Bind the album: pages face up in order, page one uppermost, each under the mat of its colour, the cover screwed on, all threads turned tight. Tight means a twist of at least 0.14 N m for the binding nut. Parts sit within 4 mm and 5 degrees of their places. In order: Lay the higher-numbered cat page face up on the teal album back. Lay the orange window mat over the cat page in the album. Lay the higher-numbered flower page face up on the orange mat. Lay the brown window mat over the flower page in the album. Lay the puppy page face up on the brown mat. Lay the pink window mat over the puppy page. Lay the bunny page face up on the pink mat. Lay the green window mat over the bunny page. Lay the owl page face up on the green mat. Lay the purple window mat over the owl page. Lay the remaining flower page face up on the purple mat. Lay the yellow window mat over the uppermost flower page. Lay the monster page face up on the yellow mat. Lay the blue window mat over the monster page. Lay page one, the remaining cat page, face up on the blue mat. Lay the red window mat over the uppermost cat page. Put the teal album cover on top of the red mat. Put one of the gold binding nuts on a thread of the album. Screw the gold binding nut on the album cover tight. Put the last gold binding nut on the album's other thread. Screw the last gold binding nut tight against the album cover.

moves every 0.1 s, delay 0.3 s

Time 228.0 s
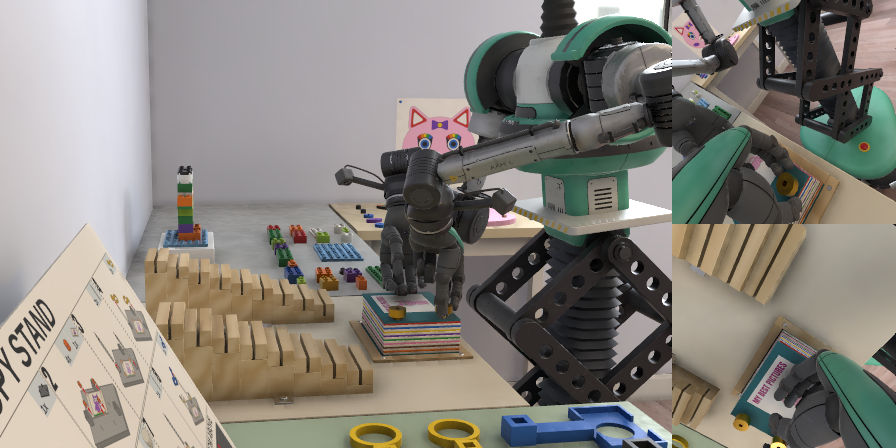C510 R524576552502535406494594535014t515532624i521561625m504562625r487562621l472564610e565569655 L543582529500600499488499401031t515476624i524430625m506431625r490460565l478460558e607503477

L500500500501454501500t500493500i500507500m500505500
L499500501501460501500t500490500i500510500m500505500e527494505
L499499501501466501500t500499500i500499500m500501499
Rm500508502 L499499500501478501500t501494498i499501499m500504498r500500498l500500499
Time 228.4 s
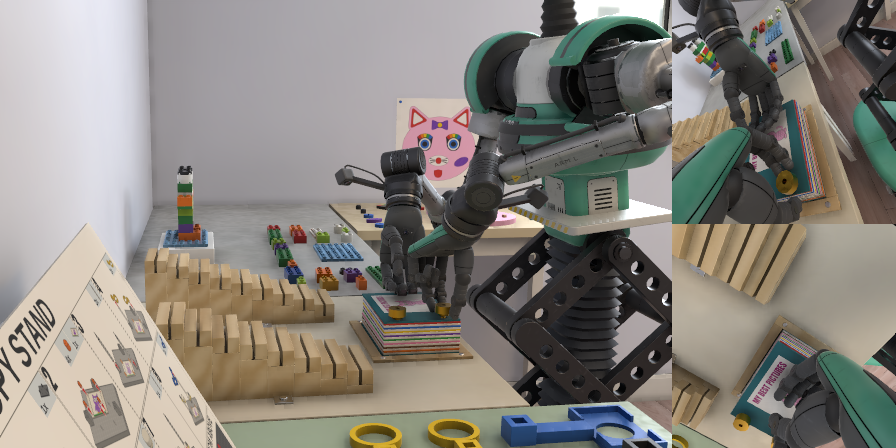C510 R524576552502535406494594535014t515532624i521561625m504562625r487562621l472564610e565569655 L543582529500600499557499418027t515474624i524432625m506432626r490460566l479461559e624499478

Lt503482493i498506497m499509496r500500497l500500497
Rm500508501 L499500500500498500500t503478492i498510497m499511496l501500497
Lt501486495i499506498m500508497r500500497l501499497
Rm500507501 Lt501484495i499508498m500511497r500500497
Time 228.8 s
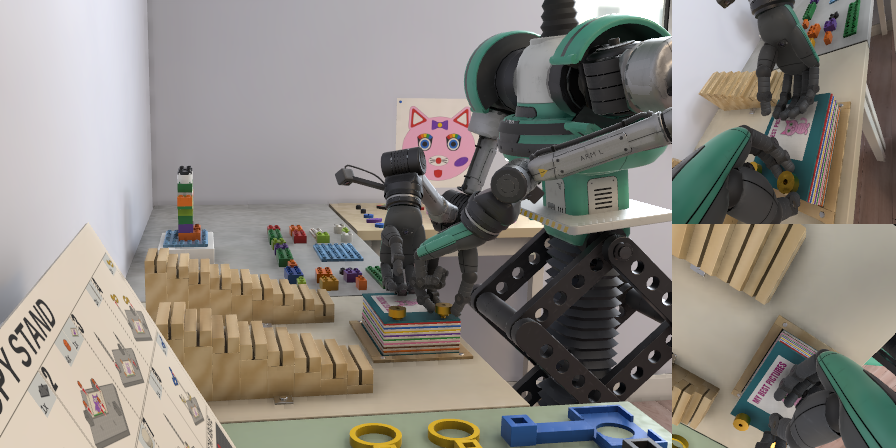C510 R525576552502535406494594535014t515532624i521561625m504562626r487562621l472564610e565568655 L543582530499600500581500441019t515469623i523435625m506435625r490460564l479461558e629498480

L499499500500502500500l500500498
Rm500507501 L500500499500513499500t501482494i499509498m499511496r500500497l500500498
L500500499499526499500t501480493m499512495l500500498
L500500499499533500500t501478493i499511497m500513495r500499497l500499498
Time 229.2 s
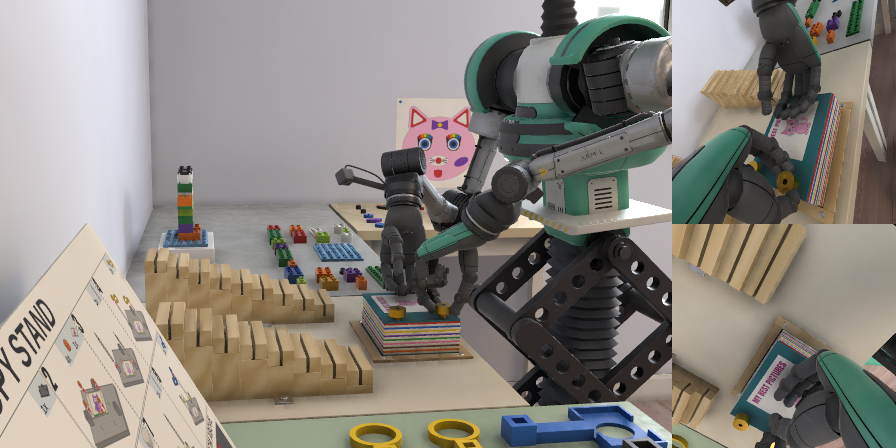C510 R525576552502535406494594535014t515532624i521561625m504562626r487562621l472564610e565568655 L543582530499600500580501441018t516469623i523436624m506436625r490460561l479460555e629498480

L499500499500540500500t501476491i499512496m500514494l500499498
L499500499500547500500t501474490i499513496m500515494
L499499499500551500500t501474489m499516493r500499499l500499499
Rm499507501 L499499500500553500500l500499499
